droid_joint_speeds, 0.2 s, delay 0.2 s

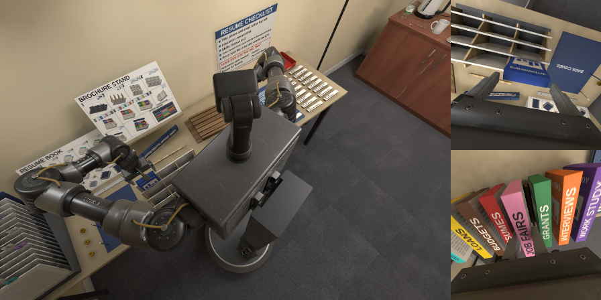R joints 73 55 -122 120 -57 -16 -18, 267 -348 113, -25 6 -97, -21 -98 0, 24. L joints 96 29 -116 116 -65 -10 163, 464 203 250, 7 -2 -100, 20 98 0, 105. Torso joints 922. Base. Camera -107 215 1184, 34 -35 -87, -76 -65 -3

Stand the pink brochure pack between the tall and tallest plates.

[0.50, -0.05, 0.15, 0.40, -0.40, 0.34, 0.26, 1.00, 0.12, 0.03, 0.16, -0.19, 0.37, 0.52, -0.30, 0.00, -0.004, 0.000, 0.000, 0.00]
